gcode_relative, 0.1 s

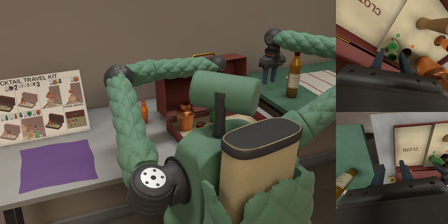R 453 -636 240, 0 0 -100, 0 100 0, 40. L 567 -408 120, 0 0 -100, -22 98 0, 40. Base. Camera -773 709 956, 75 -48 -45, -54 -84 0

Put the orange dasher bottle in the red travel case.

T2 G91 G1 X0.2 Y0.4 Z1.2
